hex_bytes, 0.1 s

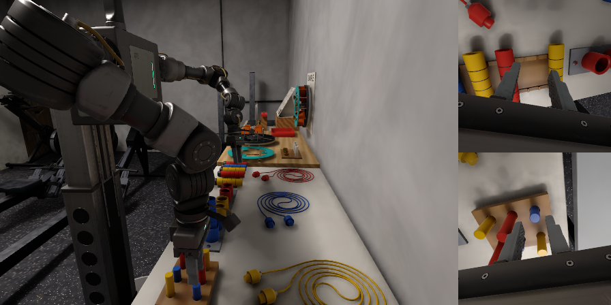R -79 386 466, 0 100 0, -14 0 -99, 33. L 34 367 1199, 9 96 -27, -42 -21 -88, 42. Base. Camera 474, -1 26 96, 100 2 0

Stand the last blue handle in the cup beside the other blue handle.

800800800800800800B3D7CB68A81287D73C7509D5800800800
